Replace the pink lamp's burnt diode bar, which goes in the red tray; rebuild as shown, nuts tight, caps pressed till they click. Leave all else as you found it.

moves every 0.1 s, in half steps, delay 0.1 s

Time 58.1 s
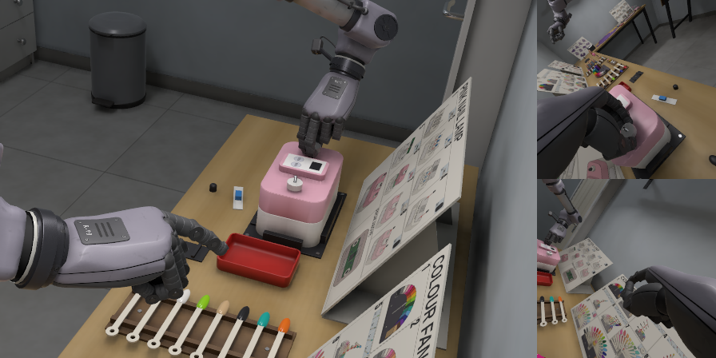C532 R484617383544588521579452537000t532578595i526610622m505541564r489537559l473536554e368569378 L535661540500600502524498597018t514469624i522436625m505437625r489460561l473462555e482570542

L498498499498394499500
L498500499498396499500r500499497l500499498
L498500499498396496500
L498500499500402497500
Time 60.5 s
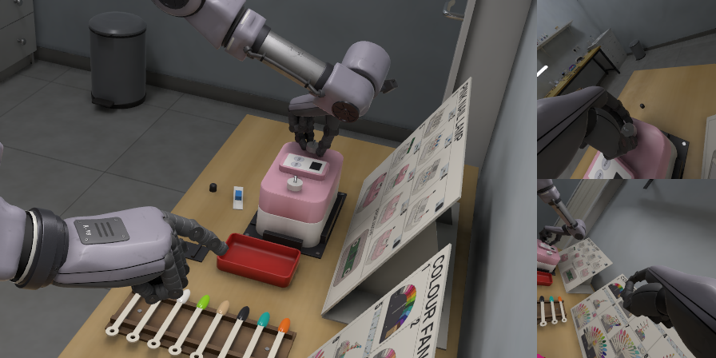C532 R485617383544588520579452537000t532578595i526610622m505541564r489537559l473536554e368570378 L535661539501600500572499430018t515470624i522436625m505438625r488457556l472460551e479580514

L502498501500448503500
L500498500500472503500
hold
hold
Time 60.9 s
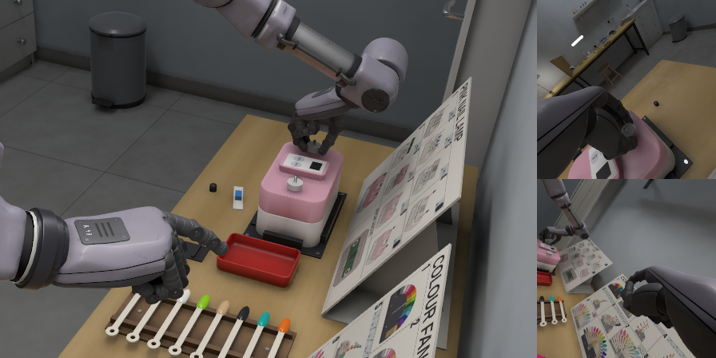C532 R484617383544588520579452537000t532578595i526610622m505541564r489537559l473536554e368570378 L535661539500600500587501450018t515470624i522436625m505438625r488457556l472460551e486577514

L500498500500500500500
hold
Lt502484495i499508498m500508497
Lt500499500i500501500m500501500
L502498501500502500500t500501500i500499500m500499500
hold
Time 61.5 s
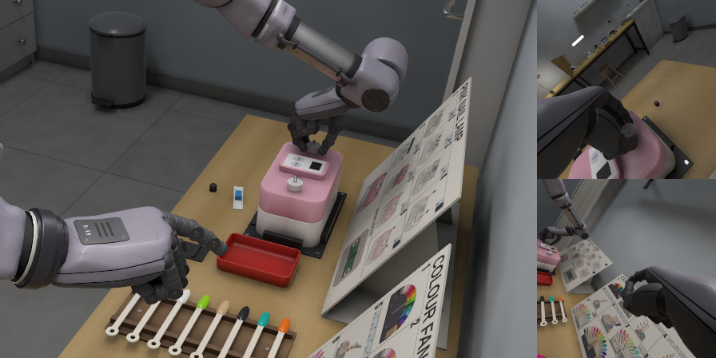C532 R484617383544588520579452537000t532578595i526610622m505541564r489537559l473536554e368570378 L535661539500600500586501449021t515472625i522434625m505436626r488457556l472460551e486577515

L500500500500508500500t500500499i500499499m500500499
L500500500500524500500t500500499i500499500m500499500
L500500500500546500500t500504500i500496500m500496500
L500500497500570500500t500507500i501494500m500492499r500502504l500502504
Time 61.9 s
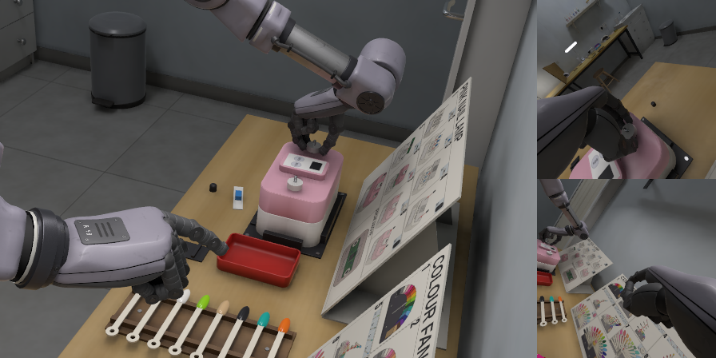C532 R485617383544588520579452537000t532578595i526610622m505541564r489537559l473536554e368570378 L535661540499600500575500434025t515473624i522432625m505434626r488457556l472460551e481579514

L500502497500588500500t500506500m500493499r500503506l501503505
L498502499500598500500t500502500i500499500m500497500r500503507l501502506
L498502499498604499500r500501506l500501505
L497500500500606497500
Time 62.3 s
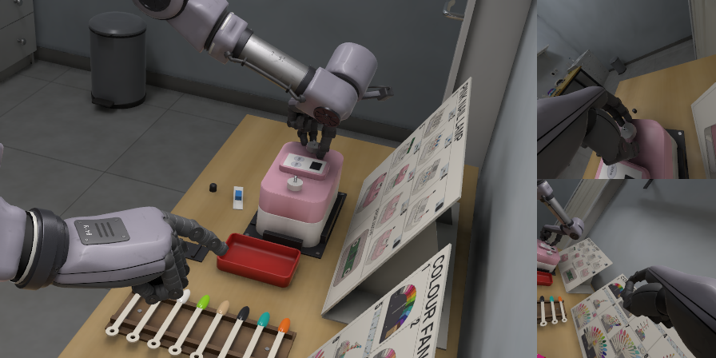C532 R485617383544588520579452537000t532578595i526610622m505541564r489537559l473536554e368570378 L535661539499600500514500401034t515478624i523429625m505428625r489460564l473462557e462584516

L497500500500606497500r500500502l500500502
L498500499500606500500r500500501
L498500499498606499500
L497500500498606499500
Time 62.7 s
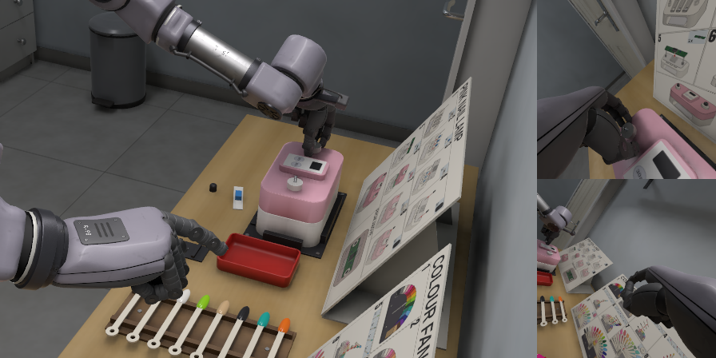C532 R484617383544588521579452537000t532578595i526610622m505541564r489537559l473536554e368570378 L535661539498600501439499421034t515478624i523429625m505428625r489460566l473462559e444584526

L498500503498604499500
L499500502497604498500
L499498502497596498500
L500498503497586498500
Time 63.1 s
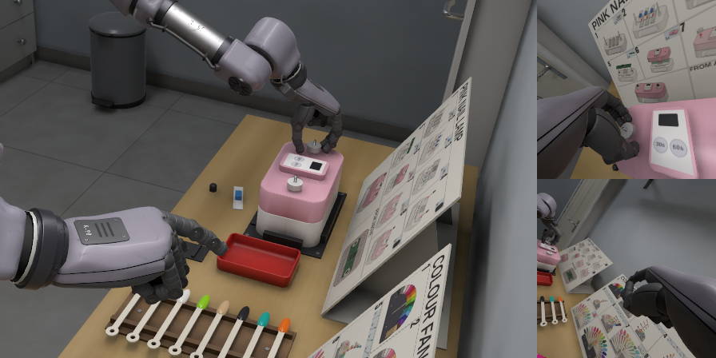C532 R484617383544588521579452537000t532578595i526610622m505541564r489537559l473536554e368569378 L534661539499600501401499484034t515478624i523429625m505428625r489460566l473462559e437578540

L502500501497578500500
L502500501497576500500
L500500503497574500500
L500498503497576500500
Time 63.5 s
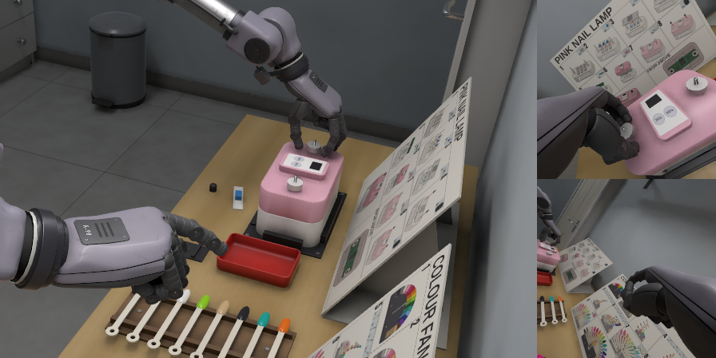C532 R484617383544588520579452537000t532578595i526610622m505541564r489537559l473536554e368570378 L534661540500600501409499541034t515478624i523429625m505428625r489460566l473462559e443572552

L500498500499580502500
L501498498498586503500
L503498500496594502500
L503498502496600502500
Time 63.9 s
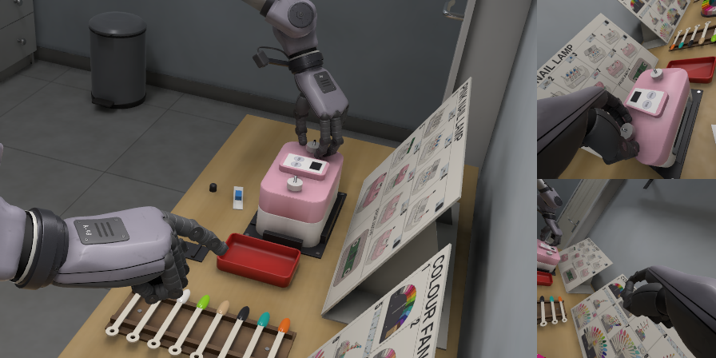C532 R485617383544588520579452537000t532578595i526610622m505541564r489537559l473536554e368570378 L534661540501600501459499591034t515478624i523429625m505428625r489460566l473462559e457569556

L502498501498604503500
L503498500498608503500
L502498497498606503500
L502498497500604503500
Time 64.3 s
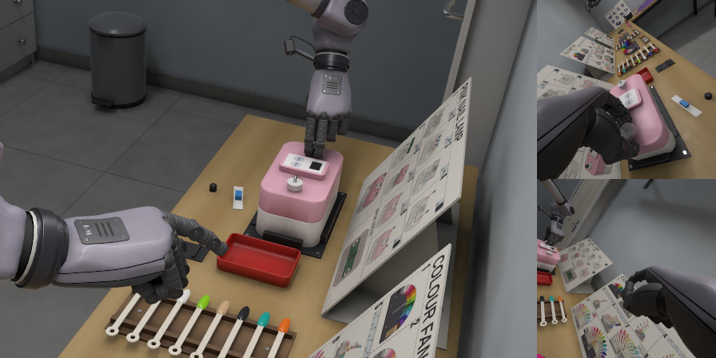C532 R485617383544588520579452537000t532578595i526610622m505541564r489537559l473536554e368570378 L535661540501600500527499596034t515478624i523429625m505428625r489460566l473462559e479570544

L502498497500604503500
L500498497502598504500
L501498496502584504500
L500498497502562504500
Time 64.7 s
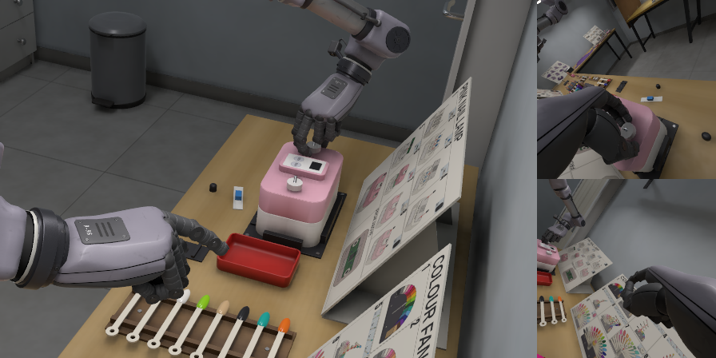C532 R484617383544588520579452537000t532578595i526610622m505541564r489537559l473536554e368570378 L535661540501600500584499555034t515478624i523429625m505428625r489460566l473462559e497567527

L500498497500540503500
L500498497502516501500
hold
hold
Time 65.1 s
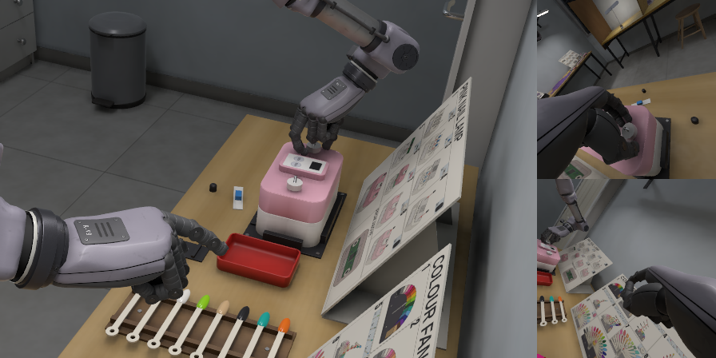C532 R484617383544588520579452537000t532578595i526610622m505541564r489537559l473536554e368570378 L535661540500600500592500539034t515478624i523429625m505428625r489460566l473462559e498567524

hold
Lt500498500i500502500m500503500
Lt500494500i499505500m500506500
Lt500491500i499508500m500506500
L500500500500498500500t500496500i500504500m500505500
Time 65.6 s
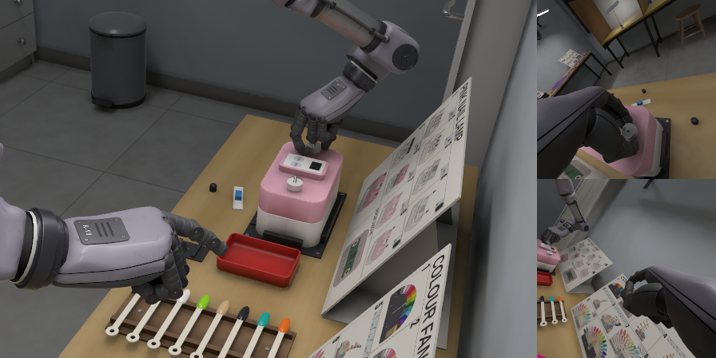C532 R484617383544588520579452537000t532578595i526610622m505541564r489537559l473536554e368570378 L535661540500600500592500539024t515473624i522434625m505434625r489460566l473462559e499567524

Lt500502500m500505500
L499500502500496500500t500495499i500503499m500502499
L500500500500482500500t501484495i499507498m500505497r500500498l500500498
L502500501500464500500t502480494i499509497m500507496r500500497
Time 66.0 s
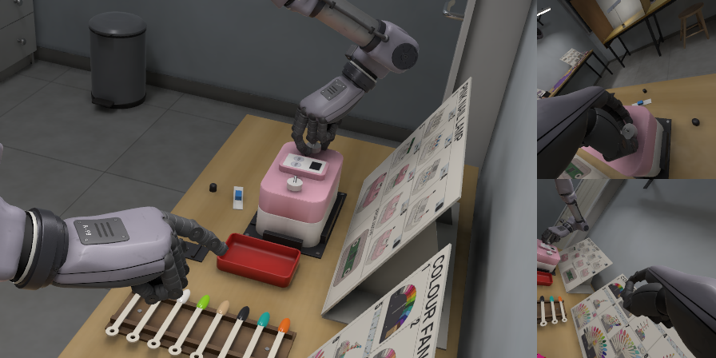C532 R484617383544588520579452537000t532578595i526610622m505541564r489537559l473536554e368570378 L535661540500600500589500545020t515471624i522435625m505436625r489460565l473462559e498567525

L499500502500440500500r500500497l500500497
L499500502500418500500i499510497m500508497r500500497
L498500503500404500500t503481494m500509497r500500497l500500498
L497500500498398499500t504479493i499512497m500510496r500500497l500500498
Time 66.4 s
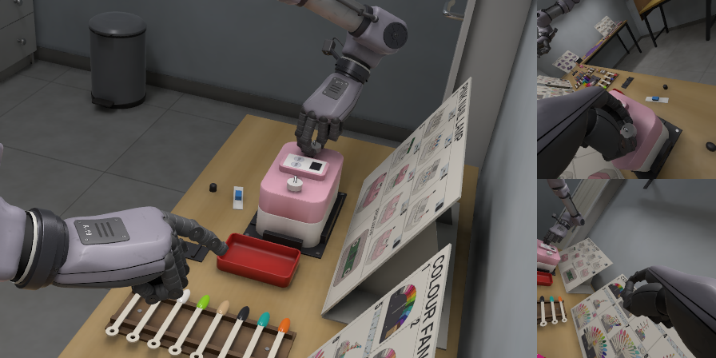C532 R485617383544588521579452537000t532578595i526610622m505541564r489537559l473536554e368569378 L535661540499600501551499586018t514470623i522435625m505437624r489460561l473462556e488569537

L497500500500394497500t504476491i499513496m500511495r500499497l500500498
L497500500500392497500t504475491i499514496m500512496r500499497l500499498
L497500500497396498500l500499498
L497500498497396498500r500499498l500499498
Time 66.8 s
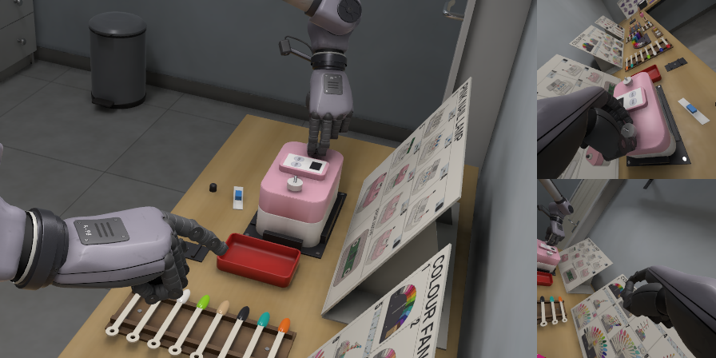C532 R484617383544588521579452537000t532578595i526610622m505541564r489537559l473536554e368569378 L535661540499600501475499597018t514470624i522436625m505437625r488459557l473462553e465569554

L497500498500402497500
L496502499501408498500
L498502499501414498500t505474490m500511495r500499499l500499499
L498500499500422497500
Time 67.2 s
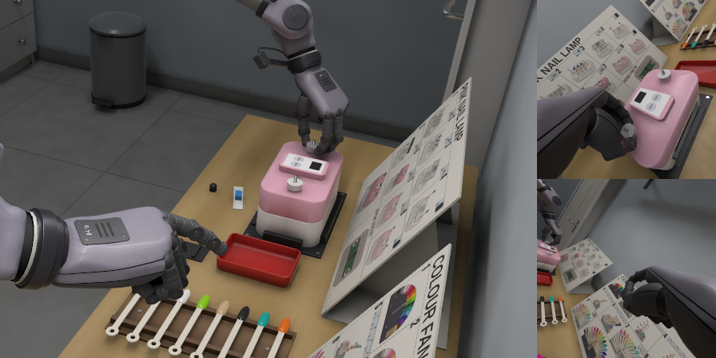C532 R485617383544588520579452537000t532578595i526610622m505541564r489537559l473536554e368570378 L535661540498600500415498553018t514470624i522436625m505437625r488458556l472461551e448570555

L498500499502424497500
L500500497502424497500
L500500497501426498500
L501500496501422498500
